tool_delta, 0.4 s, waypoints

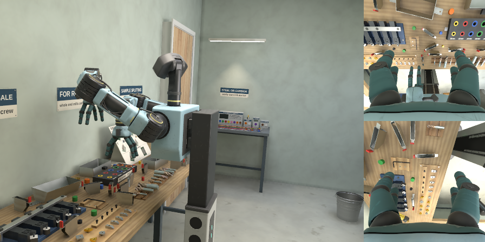R -263 364 1385, 2 100 -2, 98 -2 -20, 112, tips 19 -66 131, 19 66 131, -19 66 131, -19 -66 131. L -431 228 1475, 0 100 0, 29 0 96, 112, tips 19 66 131, 19 -66 131, -19 -66 131, -19 66 131. Base. Camera 623, 1 14 99, 100 -5 0

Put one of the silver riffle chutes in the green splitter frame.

R500500501501501499500i500500500m500500500r500500500 L500501500500500500500 B500500500
